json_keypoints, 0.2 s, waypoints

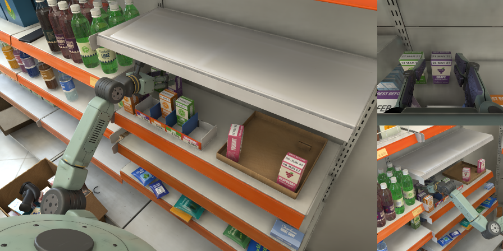R 906 132 877, 87 -41 -29, -43 -91 0, 61. Base. Camera 70 -172 1417, 72 19 -67, 22 -97 -4
{"arm": {"points": [802.2, 180.9, 911.3, 923.5, 168.9, 876.7, 889.0, 95.5, 876.5]}, "base": [0.0, 0.0, 0.000]}

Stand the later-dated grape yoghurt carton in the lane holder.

{"arm": {"points": [811.4, 174.5, 905.0, 932.6, 162.3, 870.5, 898.1, 89.0, 870.2]}, "base": [-0.1, 0.0, 0.000]}
